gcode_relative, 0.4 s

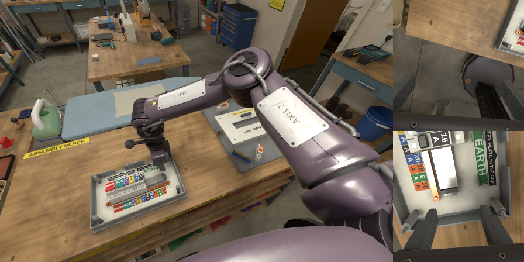R 516 -10 986, 0 0 -100, 100 -7 0, 54. L 366 436 1219, 0 -1 -100, 22 -98 1, 110. Base. Head -21 49. Camera 125 -12 1593, 62 -24 -75, -35 -94 1

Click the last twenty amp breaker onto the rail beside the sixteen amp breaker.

T1 G91 G1 X1.6 Y-3.0 Z-0.9 A0.2 B0.1 C0.0 S54.0
T2 G91 G1 X2.2 Y-4.2 Z0.8 A0.2 B0.1 C0.0 S110.0
M100 (base) 26.3 -101.9 -8.9
